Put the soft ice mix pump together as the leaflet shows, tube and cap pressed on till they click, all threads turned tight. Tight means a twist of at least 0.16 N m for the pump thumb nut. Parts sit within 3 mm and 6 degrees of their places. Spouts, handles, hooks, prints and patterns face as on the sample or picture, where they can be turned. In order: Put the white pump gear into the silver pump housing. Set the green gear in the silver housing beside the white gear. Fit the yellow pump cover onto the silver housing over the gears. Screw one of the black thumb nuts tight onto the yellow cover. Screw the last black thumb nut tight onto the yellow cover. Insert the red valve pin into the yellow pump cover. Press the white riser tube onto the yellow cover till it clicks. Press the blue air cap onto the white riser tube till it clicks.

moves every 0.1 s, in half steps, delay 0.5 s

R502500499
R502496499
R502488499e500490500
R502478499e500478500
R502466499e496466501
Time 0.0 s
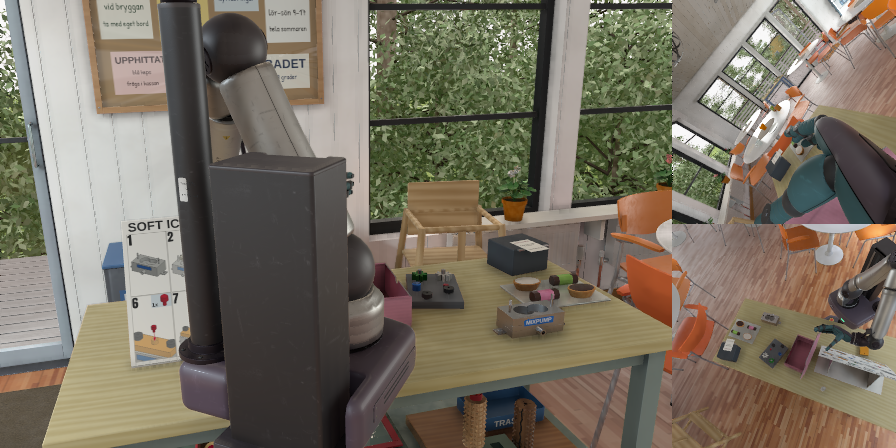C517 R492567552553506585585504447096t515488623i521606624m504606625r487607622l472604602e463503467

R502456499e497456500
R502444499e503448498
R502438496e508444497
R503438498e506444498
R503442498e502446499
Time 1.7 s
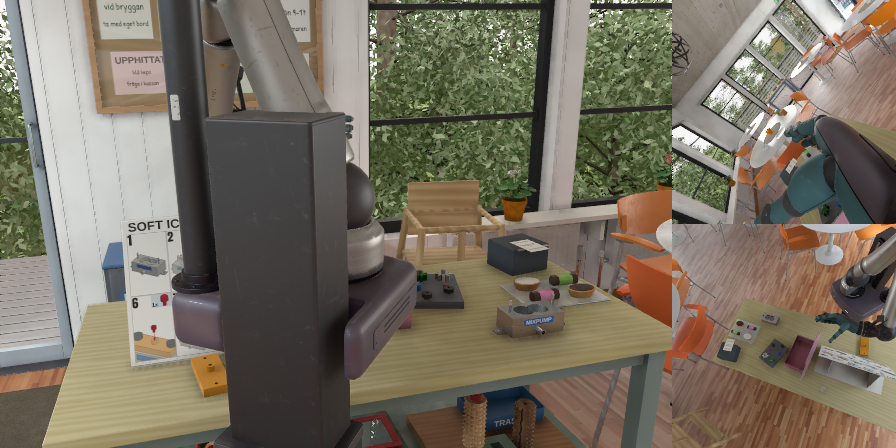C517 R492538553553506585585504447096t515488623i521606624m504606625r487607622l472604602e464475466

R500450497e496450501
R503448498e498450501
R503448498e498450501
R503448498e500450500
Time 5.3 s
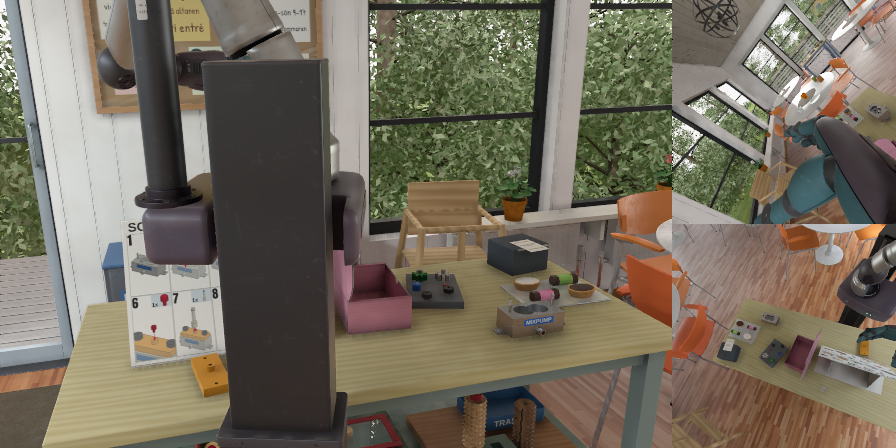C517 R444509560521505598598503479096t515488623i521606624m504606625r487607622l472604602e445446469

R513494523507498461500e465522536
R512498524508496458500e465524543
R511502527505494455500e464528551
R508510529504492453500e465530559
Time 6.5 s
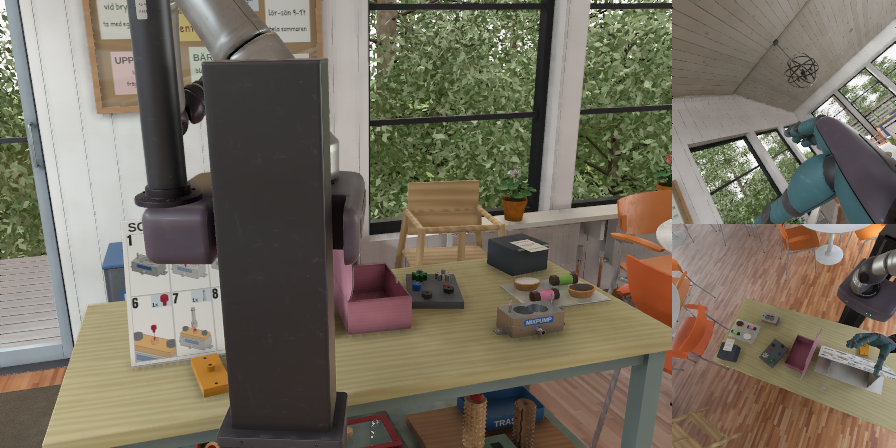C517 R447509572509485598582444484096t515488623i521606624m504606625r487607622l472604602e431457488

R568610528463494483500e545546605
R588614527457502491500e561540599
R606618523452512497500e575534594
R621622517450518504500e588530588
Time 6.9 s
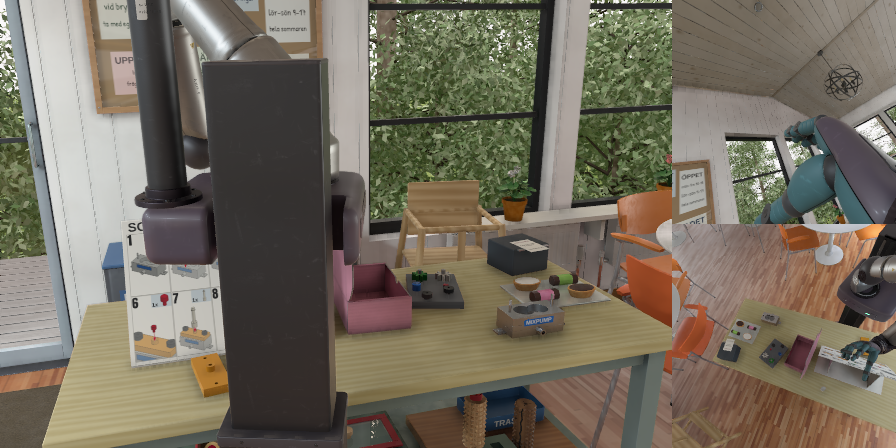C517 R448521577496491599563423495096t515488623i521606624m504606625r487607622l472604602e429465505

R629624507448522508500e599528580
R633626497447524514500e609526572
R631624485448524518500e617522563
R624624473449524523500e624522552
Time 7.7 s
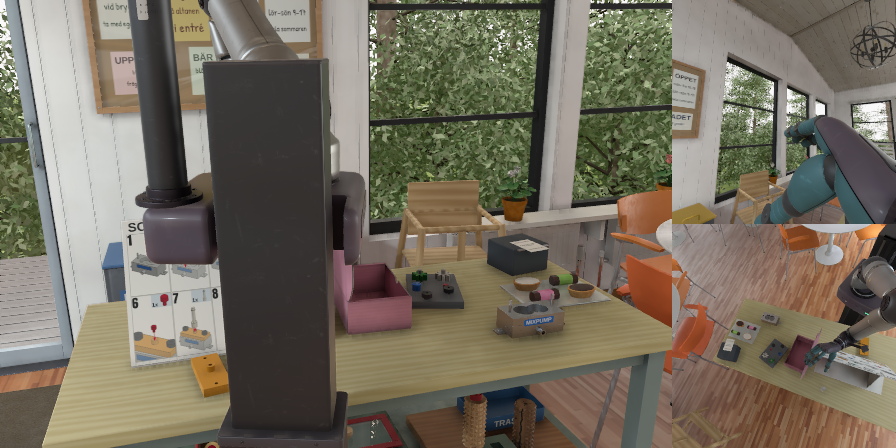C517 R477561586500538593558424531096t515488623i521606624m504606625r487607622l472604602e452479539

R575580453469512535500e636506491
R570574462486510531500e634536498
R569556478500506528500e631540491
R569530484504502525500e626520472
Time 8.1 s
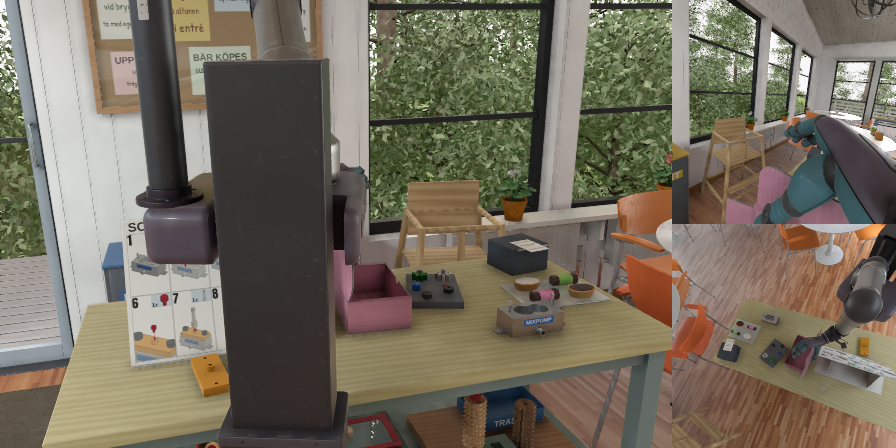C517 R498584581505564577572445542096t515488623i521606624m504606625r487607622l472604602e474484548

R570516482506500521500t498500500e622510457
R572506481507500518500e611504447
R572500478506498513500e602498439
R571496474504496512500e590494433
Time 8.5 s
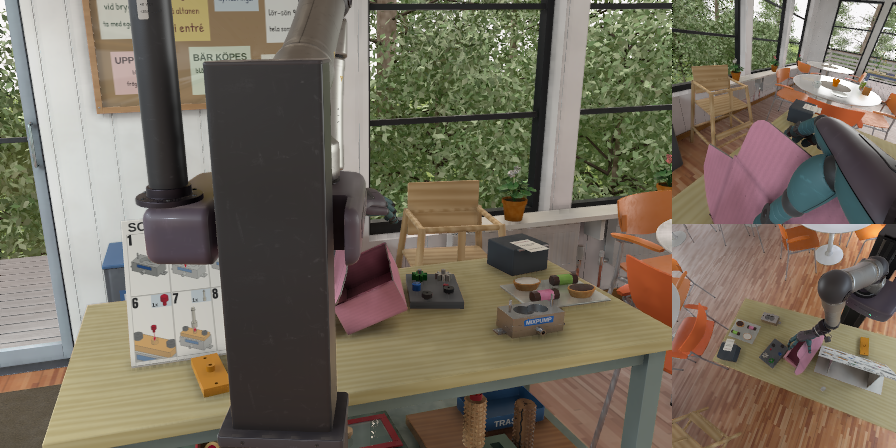C517 R512599572496583556584473546096t516488623i521606624m504606625r487607622l472604602e497482545

R571494467503496510500e584490428
R571492461501496507500e574486426
R568492454499496506500e565486425
R563494450498496504500t500501500e555486425
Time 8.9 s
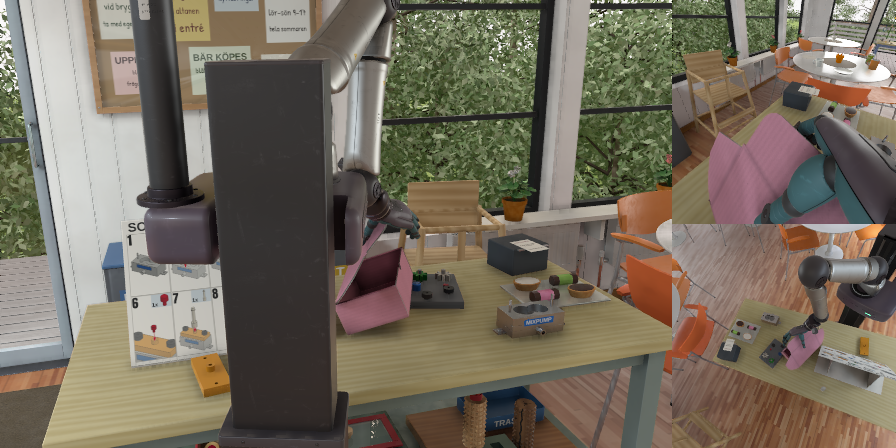C517 R524605569484582555588487545096t515488623i521606624m504606625r487607622l472604602e518482538

R560496447497496502500e548488429
R554496446496496501500e541488429
R549496443494496502500e536488433
R545496444494498502500e530488435
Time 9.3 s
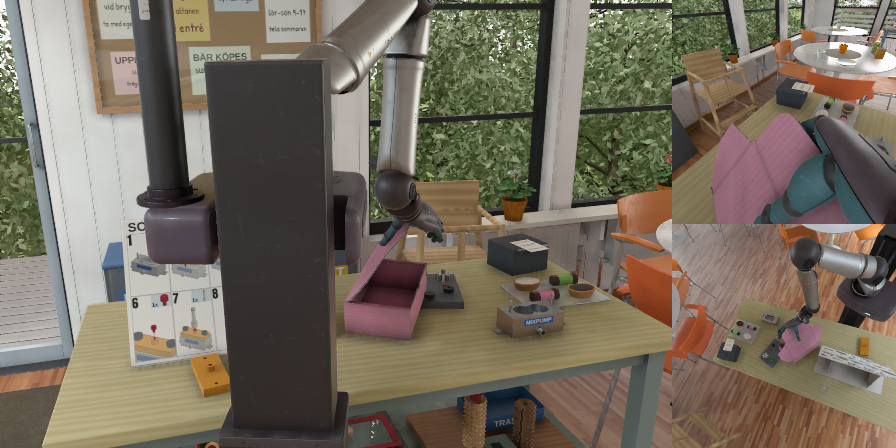C517 R538604564476580555588494547096t515487623i521606624m504606625r487607622l472604602e533480526

R539498446494498499500e525490442
R534498450494498499500e520492448
R528498452494498499500e515492455
R525498457e512494460
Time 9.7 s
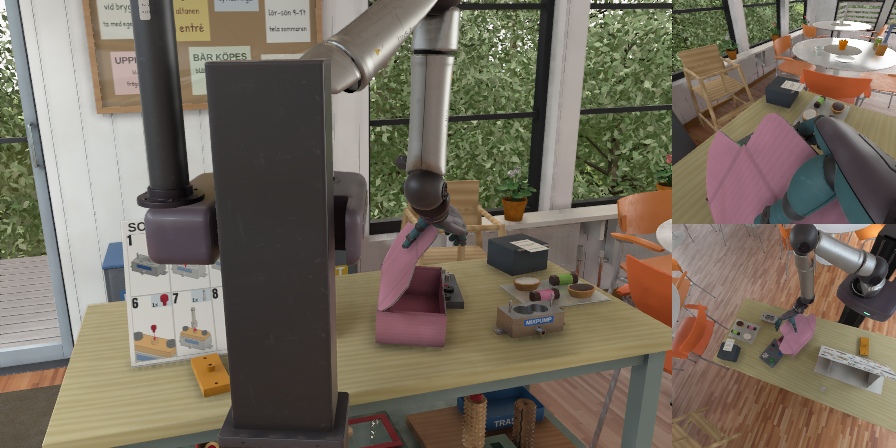C517 R549604555473580553587496550096t515488623i521606624m504606625r487607622l472604602e542478513

R519500462496498498500e510496464
R515500470e508496471
R511500478497500500500t500499500e505496478
R508500484e503498488
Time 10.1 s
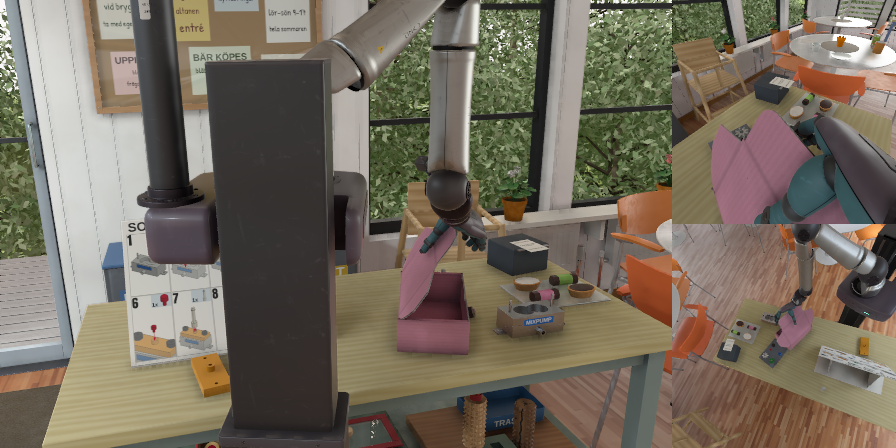C517 R556604546472582550586499551096t515488623i521606624m504606625r487607622l472604602e547476503

R503500490498500501500e502498493
R501498494
hold
hold
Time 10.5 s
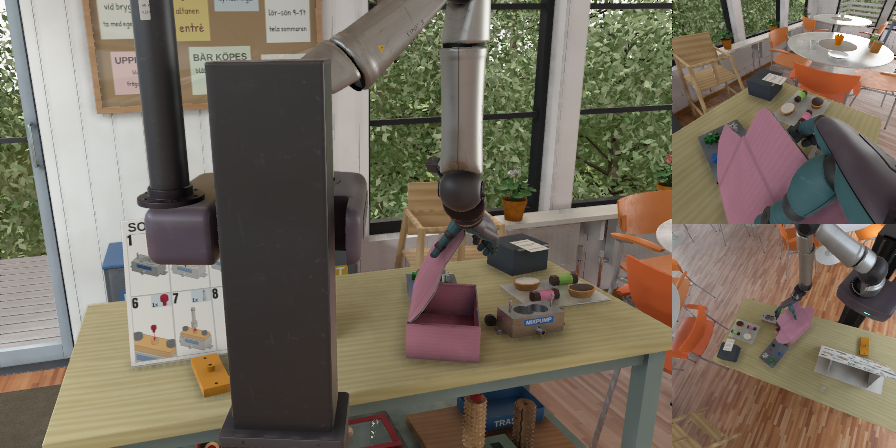C517 R560604540472583548586499552096t515488623i521606624m504606625r487607622l472604602e549475496

hold
hold
hold
R496498498
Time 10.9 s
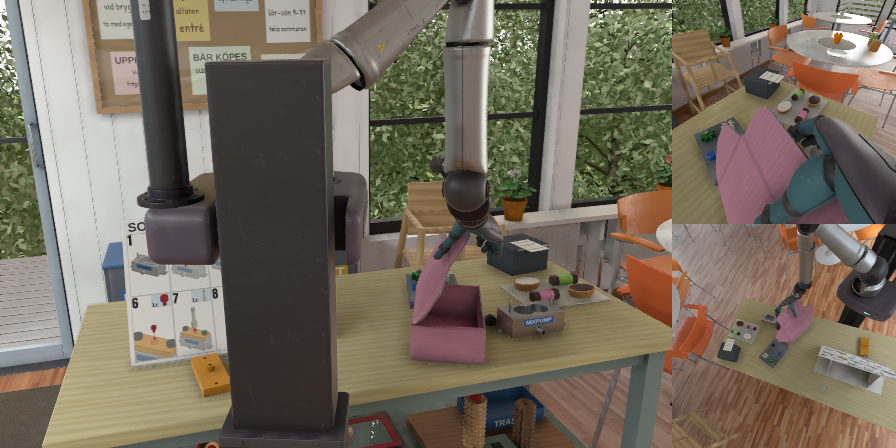C517 R561604537472584547586500552096t515487623i521606624m504606625r487607622l472604602e550475495

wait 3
R495486497
R491472495499498498500
R487468493496494495500
R480474491492490493500
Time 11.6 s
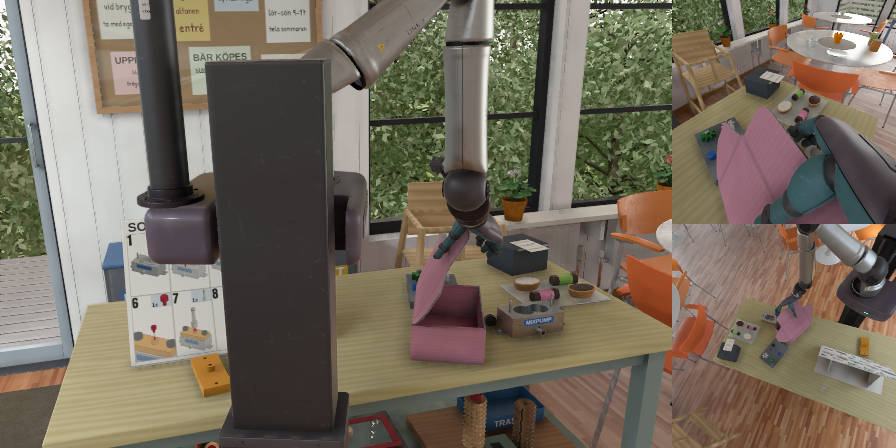C517 R561603537471584547586500552096t515487623i521606624m504606625r487607622l472604602e550475494

R477482490489486493500
R473484488489484493500
R473486488489484493500
R474484490492486493500
R471484492492486493500
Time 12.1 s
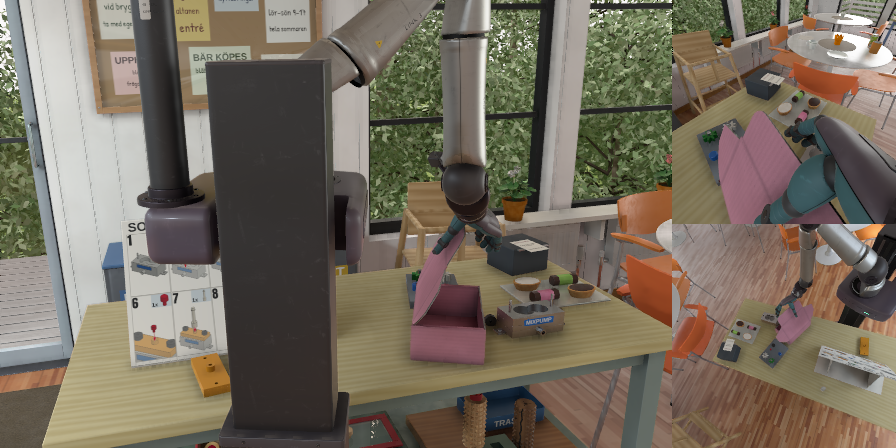C517 R560600536472584546585500553096t515487623i521606624m504606625r487607622l472604602e547471494

R473482496492488493500
R472482497493488495500
R472480500493488495500
R470482501493488495500
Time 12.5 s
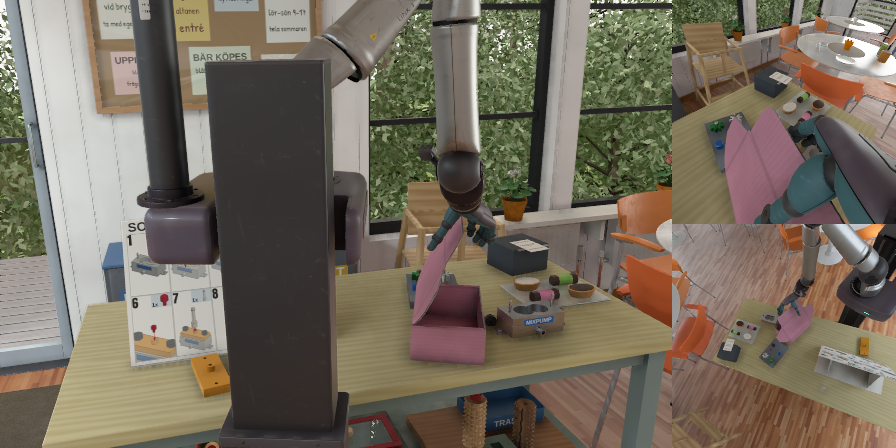C517 R556598534472588539581500559096t515487623i521606624m504606625r487607622l472604602e542466494

R470482504492488493500
R470484504492488493500
R473486501495488494500
R483490501
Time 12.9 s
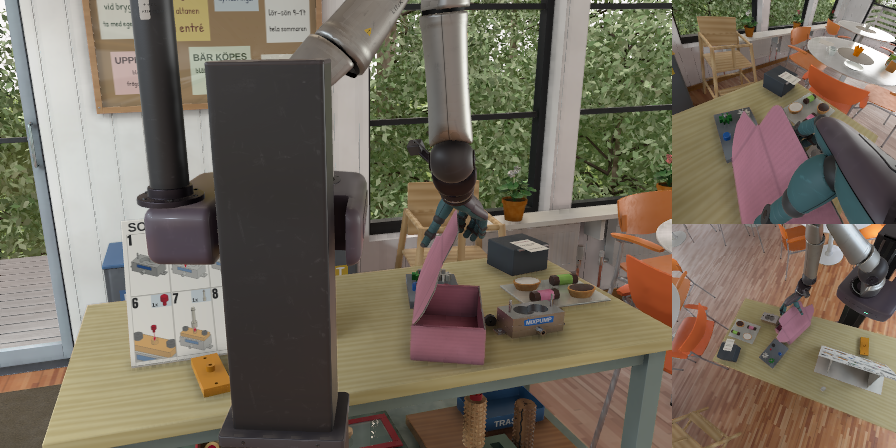C517 R551595533473591531575500566096t515487623i521606624m504606625r487607622l472604602e538462495

R492494499499496498500
hold
hold
hold
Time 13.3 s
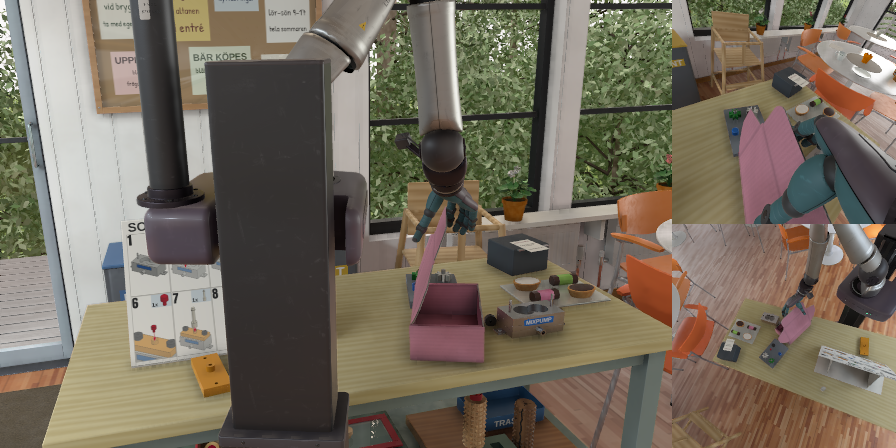C517 R546592533474593525570500571096t515487623i521606624m504606625r487607622l472604602e532458496

R506498498
R513498497
R519498495
R521498494
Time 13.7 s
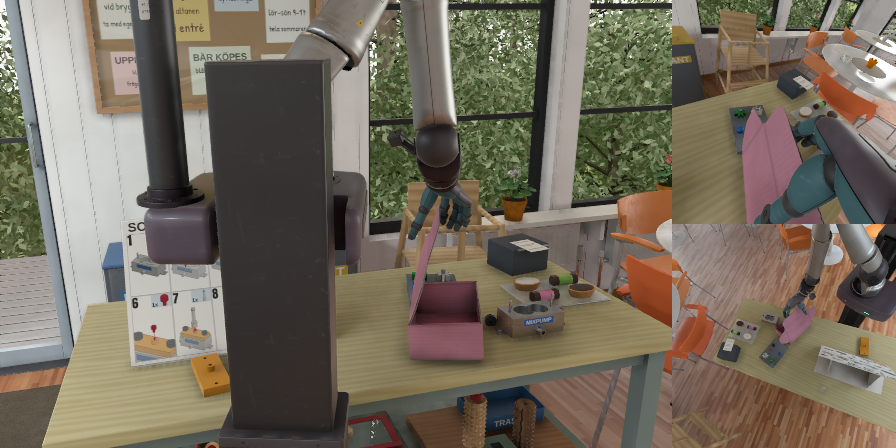C517 R544591533475594523568500574096t515487623i521606624m504606625r487607622l472604602e530456496

R521498494
R519496495
R517494496
R517490499499502498500
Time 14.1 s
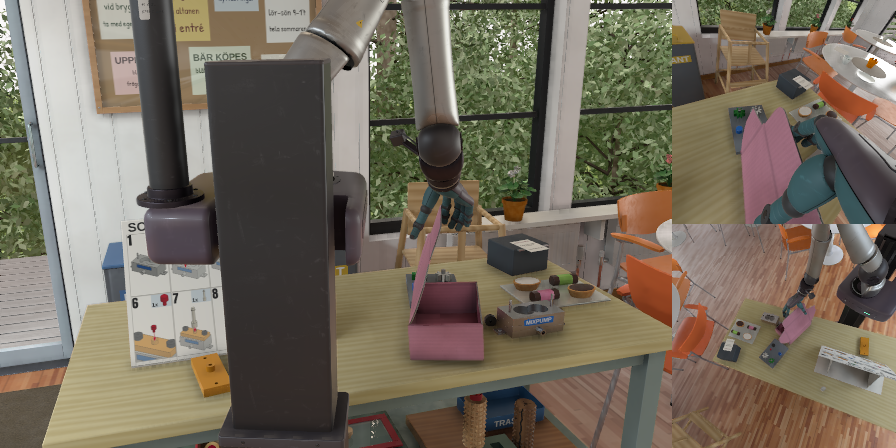C517 R545590533475594523568500574096t515487623i521606624m504606625r487607622l472604602e530456495

R513482500498506497500
R507474502496514495500
R502458506493522495500
R500446510491528492500
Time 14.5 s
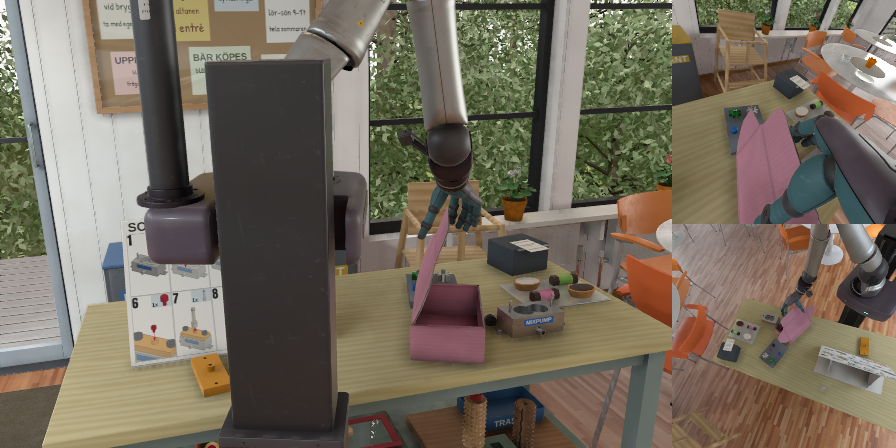C517 R549590533474594523568500574096t515487623i521606624m504606625r487607622l472604602e531456494

R497448510491526492500
R496458508493520495500
R498476504498512497500
hold
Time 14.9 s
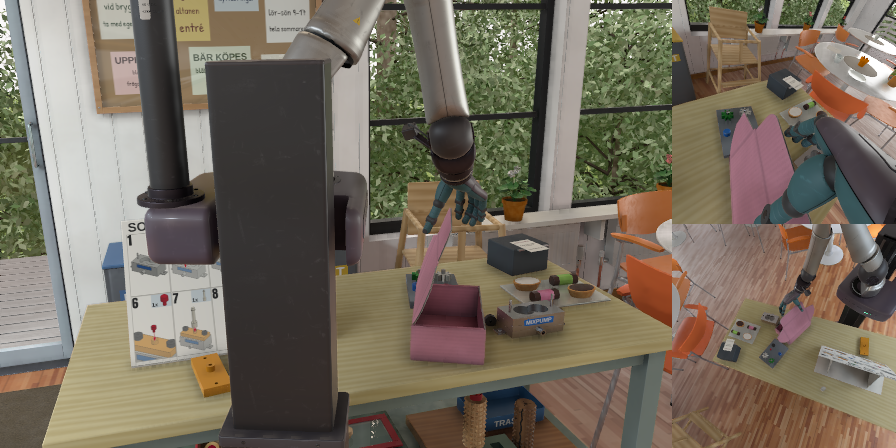C517 R552587533477595523571500570096t515487623i521606624m504606625r487607622l472604602e528454493

hold
hold
R499498498
hold
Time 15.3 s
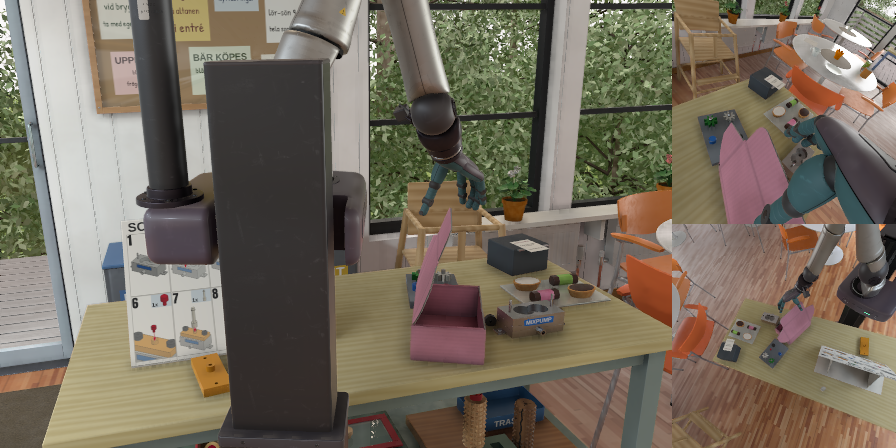C517 R552579534484596521580500560096t515487623i521606624m504606625r487607622l472604602e515447492

Rr500499500
Ri501500500m501500500r500480501l501492504
Ri502500500m502500500r501448487l503463506
Rr502437457l507439486
Ri502500500r502456447l506445457
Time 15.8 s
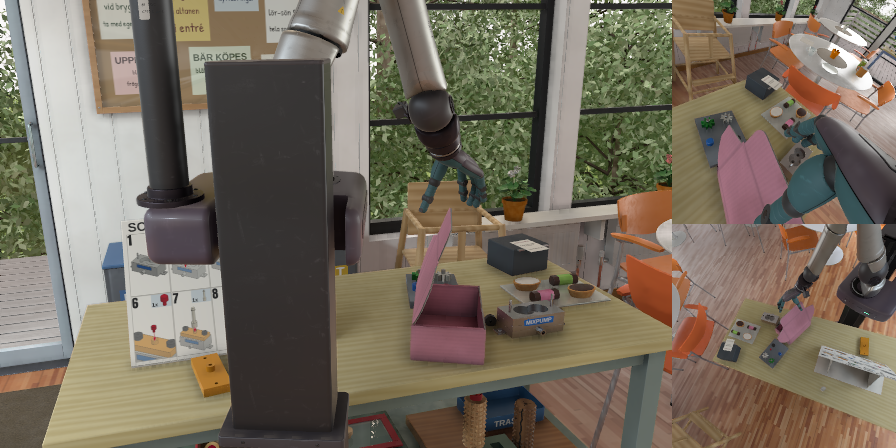C517 R552578535485597521582500558096t515487623i521606624m504606625r487607622l472604602e513446492

Rr502484459l505472452
Rr501498486l501496471
Rr500500498l500501491
Rt500506501i500493501m500494500r500500497l500500497
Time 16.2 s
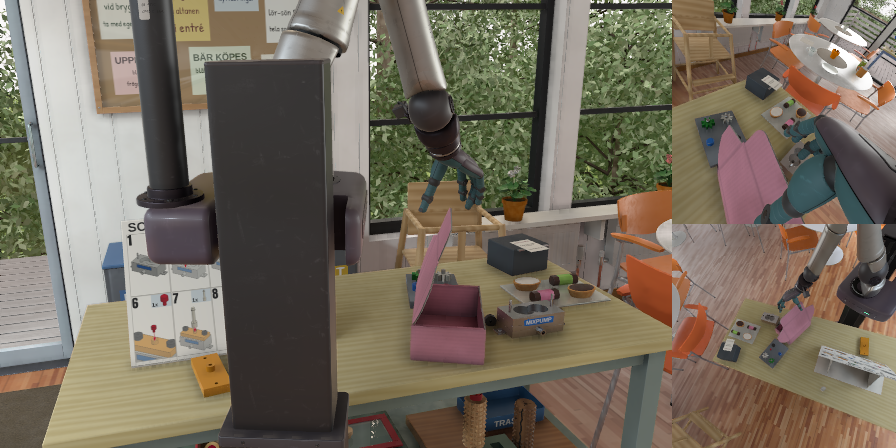C517 R552578535485597521581500558096t515487623i522605624m505606625r488584622l473593607e513446492

R502500499498506504500t500512502i500485501m500488500
R503500498498514507500t500513501i500486501m500488500l500500499
R506498495496522511500t500512501i500489500m500488500
R506498495496530514500t500507500i500489500m500488500
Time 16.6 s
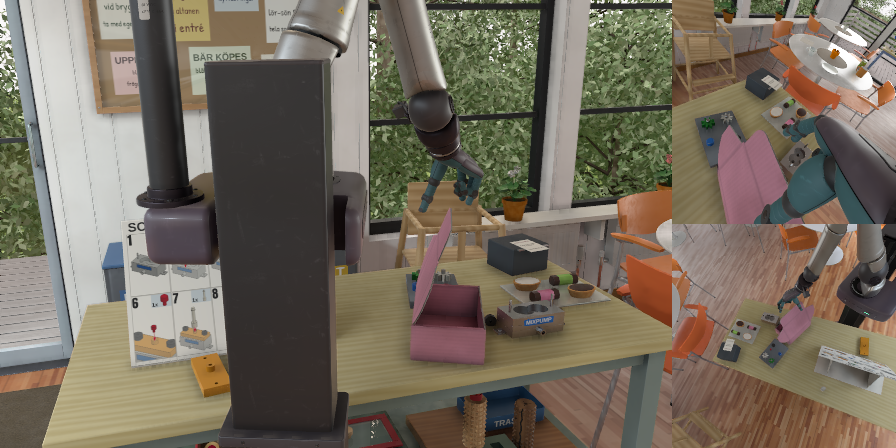C517 R552578535485597521581500558096t515487623i524605624m506606625r490540569l479539562e513446492

R509500495494534515500i500489500m500488500
R509500495492536516500t500502498i500489500m500488500
R509500495492538516500t500508499i500495500m501489500
R511500494494538518500t500511500i500495500m501495500
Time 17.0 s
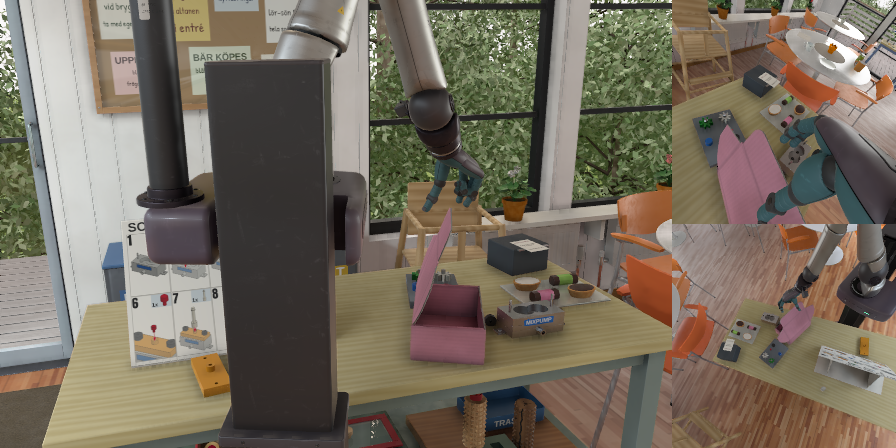C517 R552578535484596521584502554080t515498624i524591626m506595625r490540566l479539559e513446492

R509500493494538518500t500512500m500496500
R511500494494538518500t500504500i500496499m500497499
R511500494494538518500t501515498i499490498m499490498r500501498l500500498
R511500494492536516500t500503500i500498500m500498500r500501500l501500500
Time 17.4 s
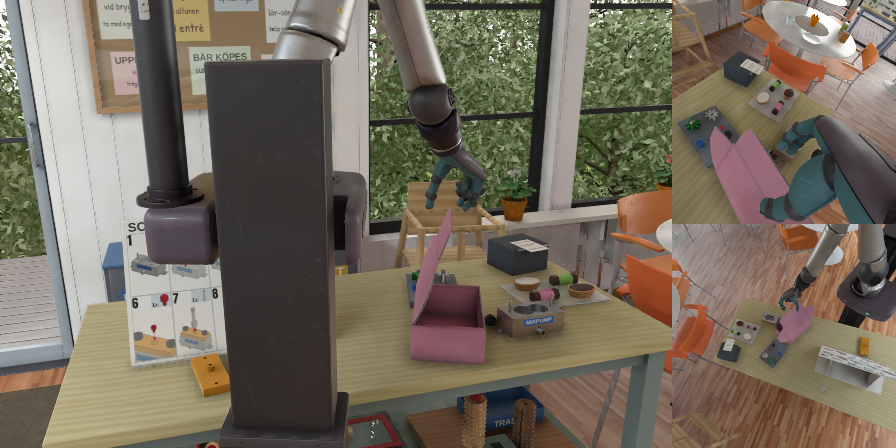C517 R554578534480596521592511538061t515504625i524579626m506582625r490540566l479539560e511445492

R509500493492534516500t500514498i499495500m500495499r500501498l500500499
R508498494494532515500t499496501i501505501m500505501r500500501l500500501
R506500495494526512500
R505500496496520508500
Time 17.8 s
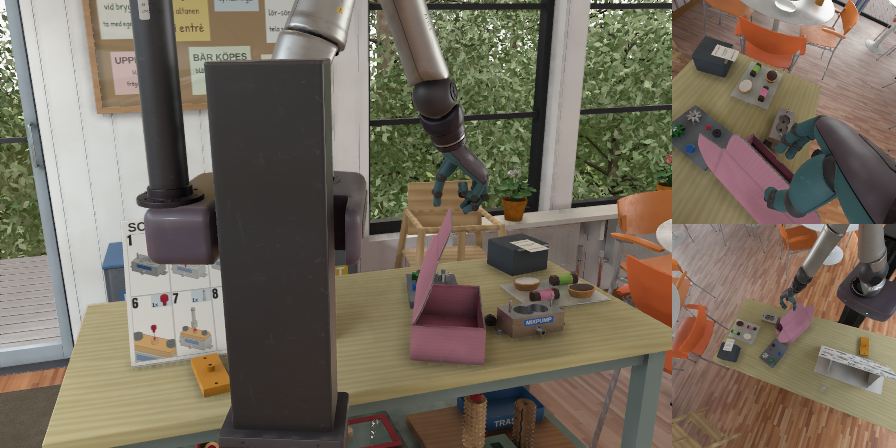C517 R555578533474594523596524512043t515516624i524574625m506574625r490540566l479539560e510445492

Rt500497500i500502500
hold
hold
hold
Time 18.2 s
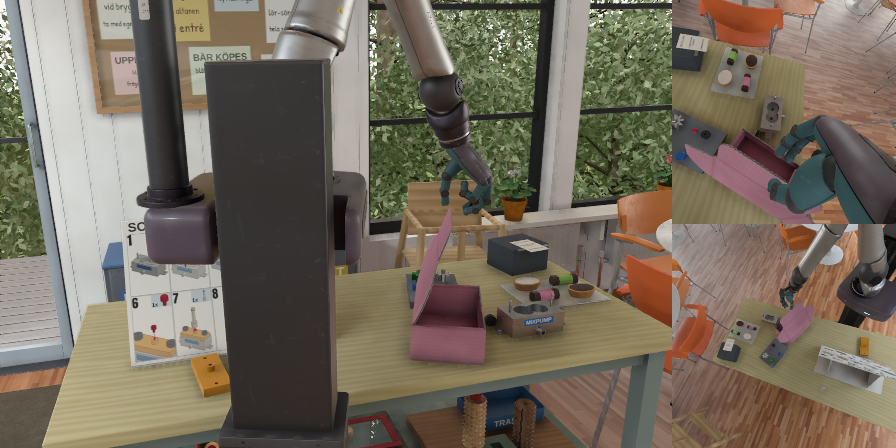C517 R557578532470592525594532494029t515526623i523569625m506570624r490541565l479539559e510446493

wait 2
R494512499t500505500i500495500m500495500
R487526500
R483536501t500505500i500495500
R481538502t500504500i500495500m500495500
R483538501t500504500
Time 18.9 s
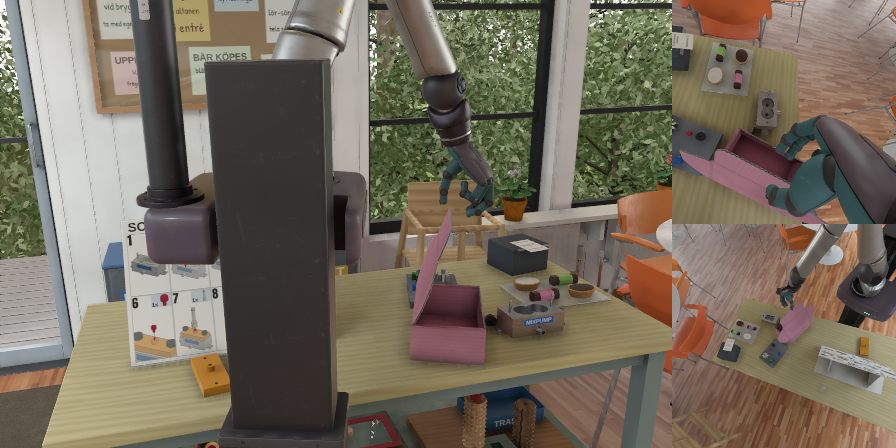C517 R557578532469592526592535485040t515519624i524574625m506574625r490540566l478539559e510446495

R486534501t500501500i500499500m500499500
R490522500t500507498i499496499m500497499r500500499l500500499
Rt500502500i500499500m500499500r500499500l501500500
Rt500506499i500496499m500497499r500500499l500500499
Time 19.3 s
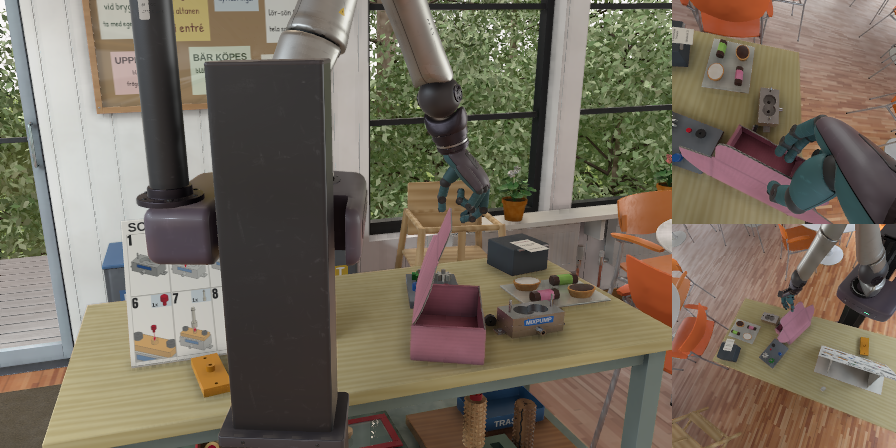C517 R556583533469592526592535485030t515524624i524569625m506569625r490540566l478539559e511447498

Rt501511497i500494498m500494498r500500497l501501498
Rt500498501i500501501m500500501r500500501l500500501
Rt500500501i500499501m500498501r500500501l500500501
Ri500499501m500498501
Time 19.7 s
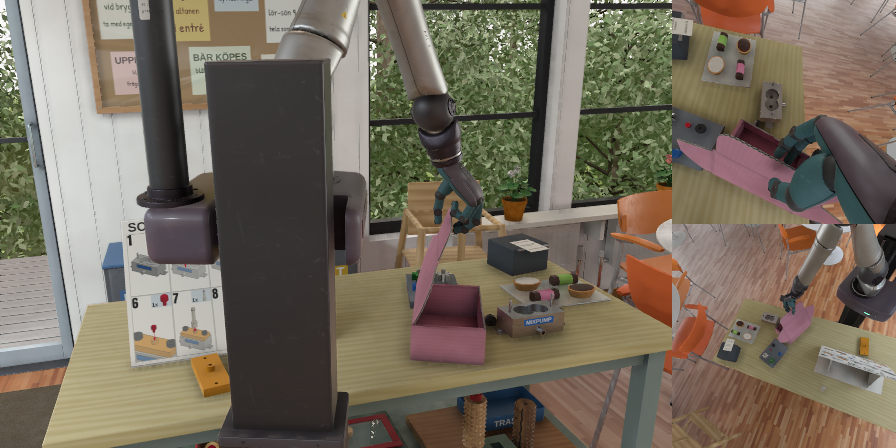C517 R553588533469592526592535485021t515529624i523565625m506566625r490540566l478539559e512450505

Rt500502501i500495500m500496500
Rt500504500i500495500m500496500
Rt500504500i500496500m500496500
Rt500505500i500495500m500496500
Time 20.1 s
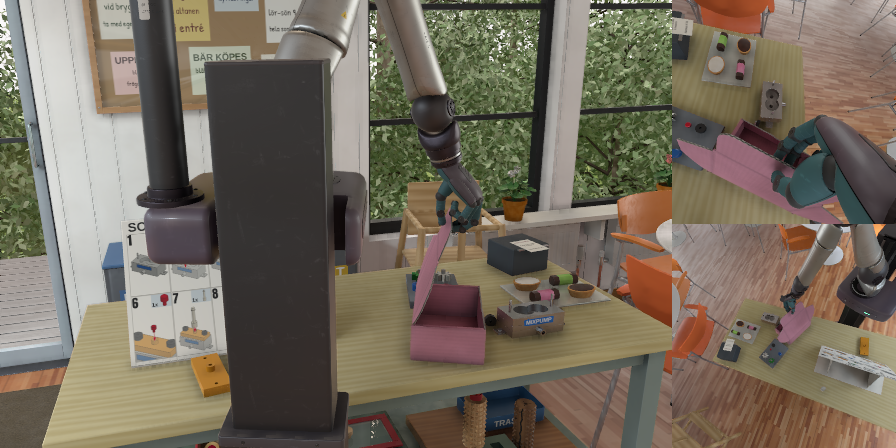C517 R553588533469592526592535485014t515534623i523562625m506563624r490540565l479539559e512451505

Ri500495500m500496500
Rt500504500i500495500m500496500
Rt500504500i500495500m500496500
Rt500502499i500498499m501500500
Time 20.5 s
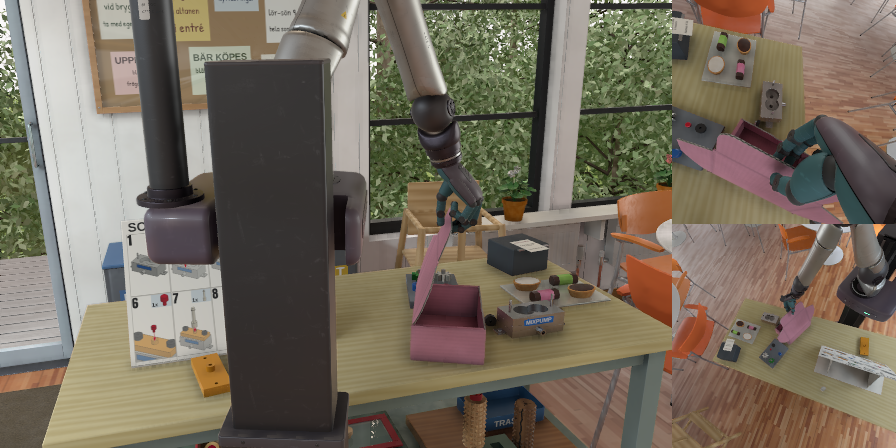C517 R553588533469592526592535485009t515535624i524558625m506559625r490540566l478539559e512451505

Rt500506498i499497499m500499499r500500499l500500499
Rt500508497i499497498m500499498r500500497l501500497
Rt500509497i499496498m500497498
Ri499495498r500500497
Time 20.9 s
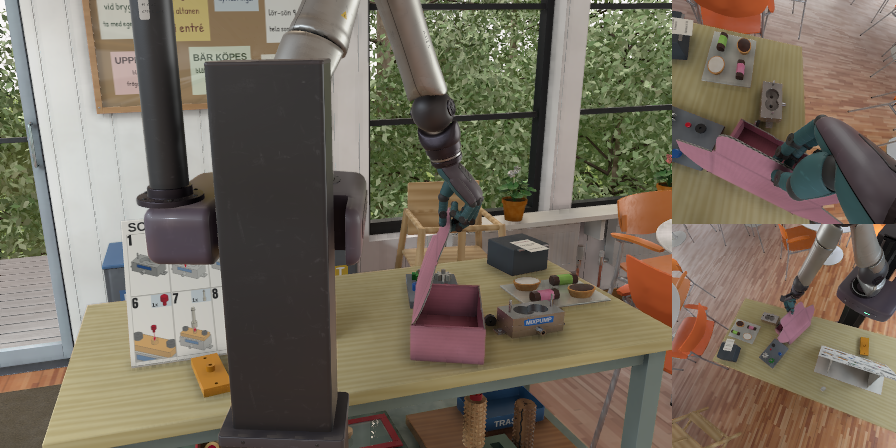C517 R553588533469592526592535485001t515538625i524554626m506554625r490540566l478539559e512451505

Rt501507498r500500497l500500498
Rl500500498
Rr500500497l500501498
hold
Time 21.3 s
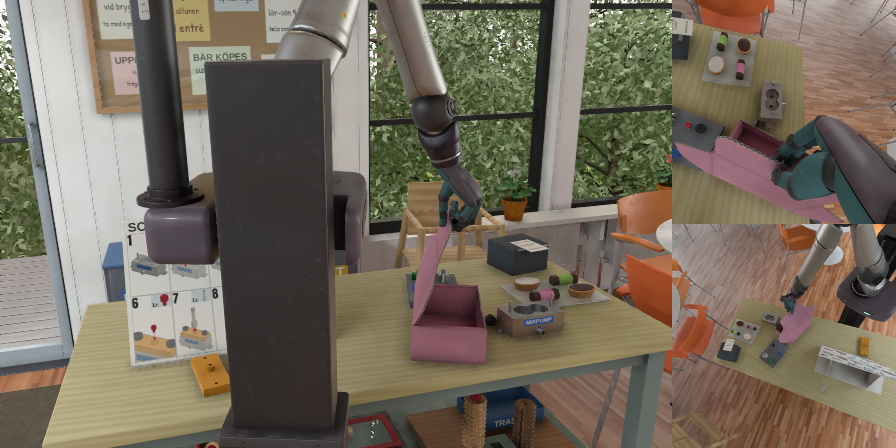C517 R553588533469592526592535485000t515539624i524553626m506554625r490540564l479539558e512451505

Rr500501498l500501498
R496492498499500496500
R490484500498500491500
R484478502500500490500r499501499l500501499
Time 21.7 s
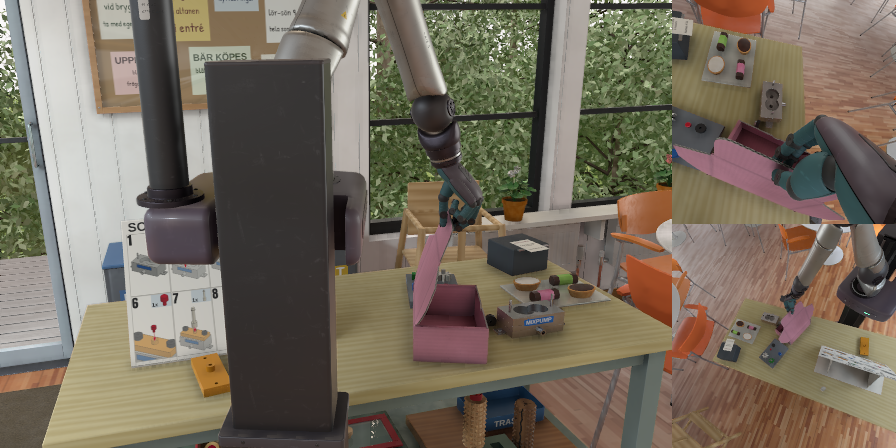C517 R553588533469592526592535485000t515539624i524553626m507554625r490540561l479539555e512451505

R481478502500500490500
R480482501498498488500
R477486500498498488500
R474490503497498487500
R470492504497500487500
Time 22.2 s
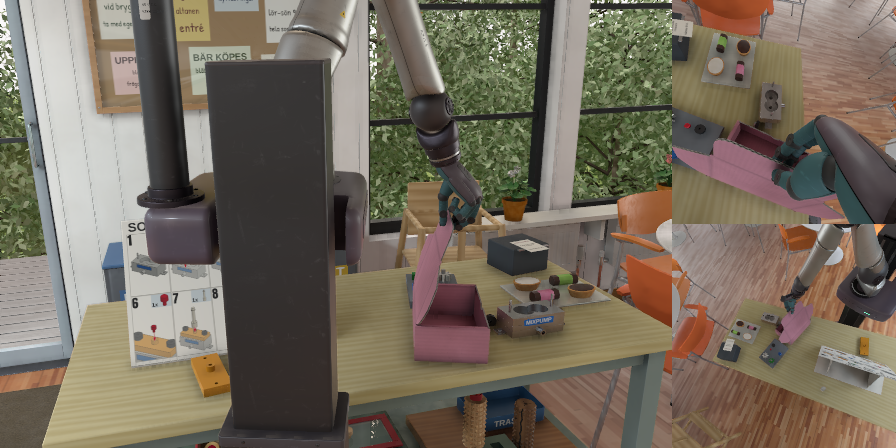C517 R553587533471592525593533485000t515539624i524553626m507554625r490541559l479540553e509450506

R468494505497498487500
R467494503499498486500
R467494503499498486500
R467494503499498486500
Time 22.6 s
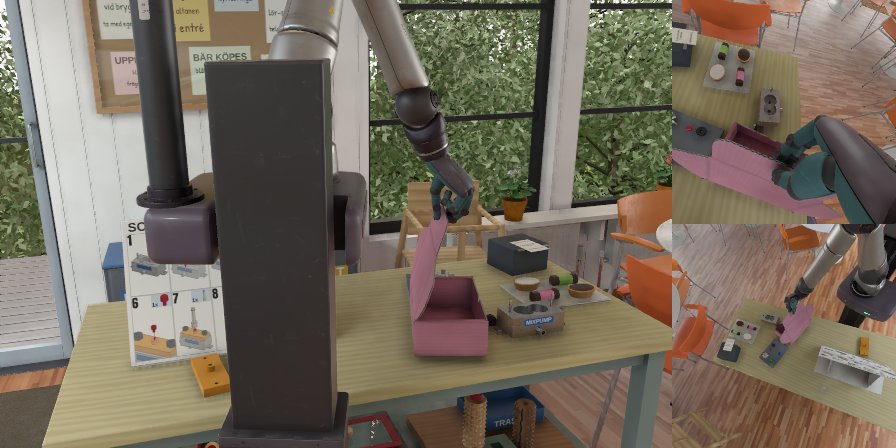C517 R550584533476594525595528485000t515539624i524553625m507554625r490541558l478541552e499449510

R468494505497500487500
R468496505497500487500
R470496504498498488500
R471496502498498488500
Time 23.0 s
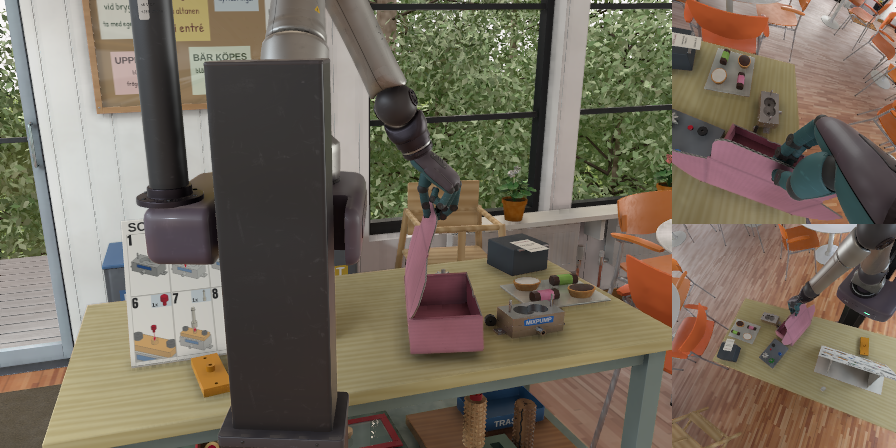C517 R545583534483596523597520486000t515539624i524553625m507554625r490541558l478541552e485451517

R482496499t502508497m499497499r500501499
hold
hold
hold
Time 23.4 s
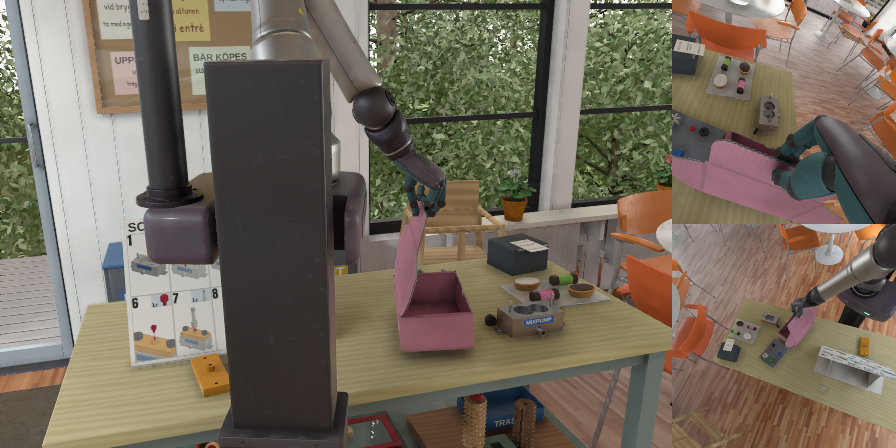C517 R540582535492597522598512486000t515539624i524553626m507554625r490541558l478541552e469455521

hold
hold
hold
R503500498
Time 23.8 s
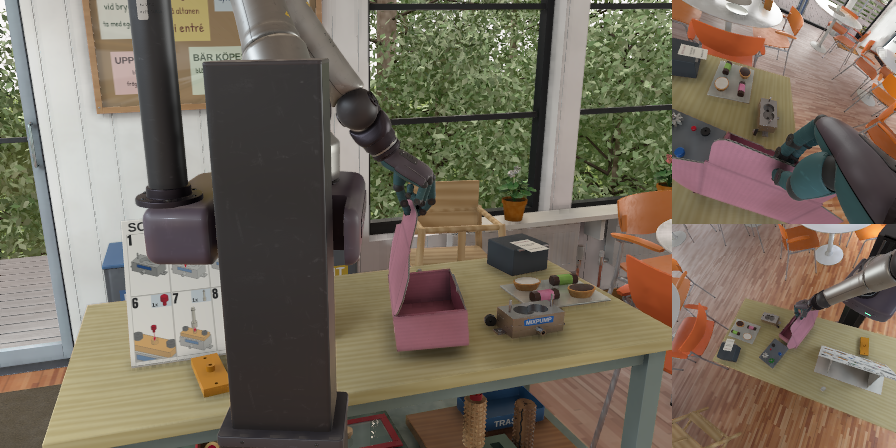C517 R535582536497598521599505487000t515540624i524553626m506555625r490542557l478541552e459458522

hold
hold
hold
R483498501500492500500
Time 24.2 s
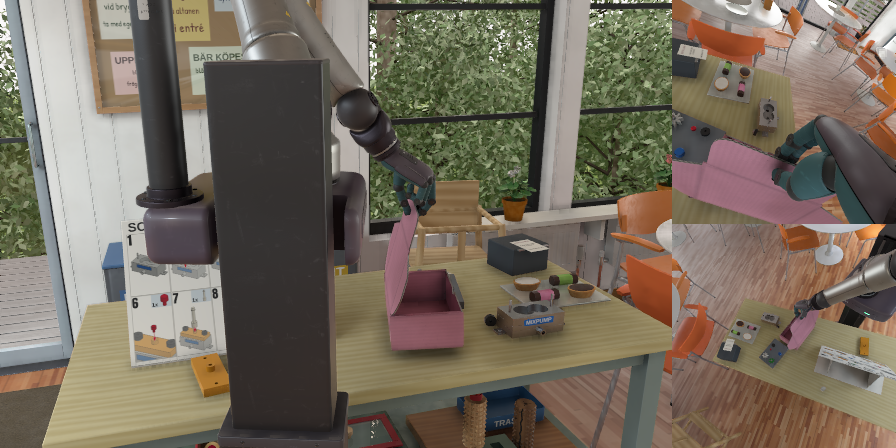C517 R535582536497598521599505487000t516540624i524553626m506555625r490542557l478541552e459458522

R464498503500486500500
R447498507498480501500
R441500509498478501500
R441500519498476504500t502507498i498495498
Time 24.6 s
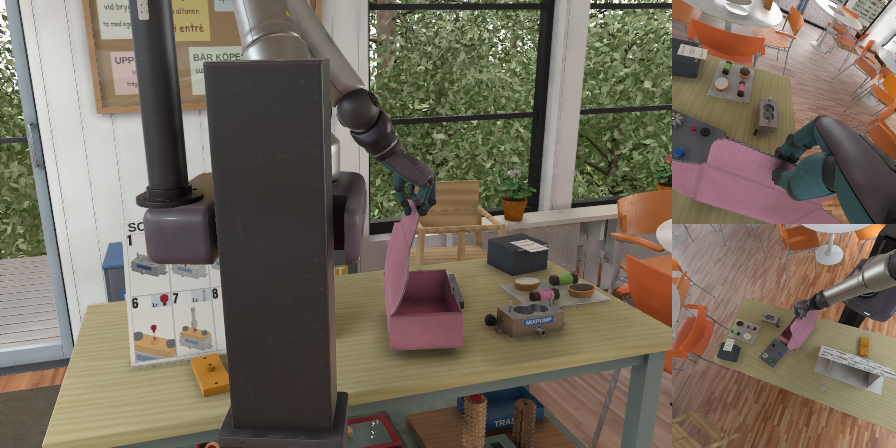C517 R536582536497598521599506487000t516540624i524553626m506555625r490542557l478541552e459458522

R447502527498478504500
R456500541498484504500
R466500550
R475500558
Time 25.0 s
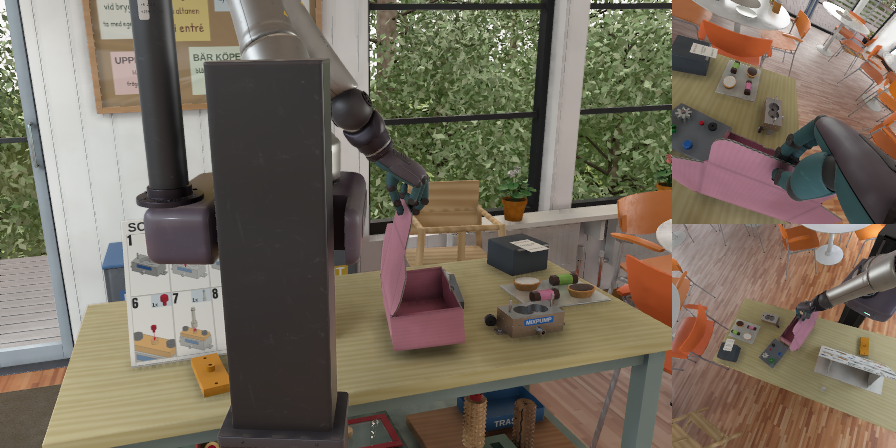C517 R530582537496598520600506493000t516540624i524553626m506555625r490542557l478541552e456458520

R482502561498500501500
R486502562
R486500562
R487500561500500503500e503508513
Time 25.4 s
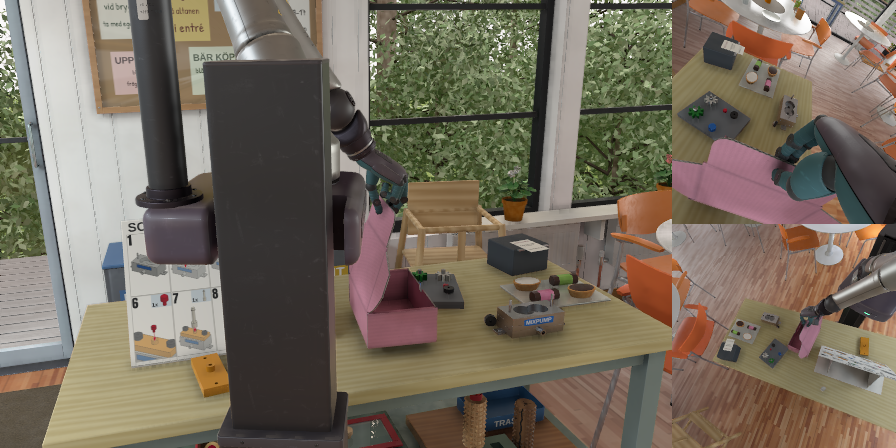C517 R520582541492598518600507506000t515539624i523553626m506554625r490542557l478541552e451457515

R488500558e506508513
R490502549e507508515
R493506536e502510516
R495510522
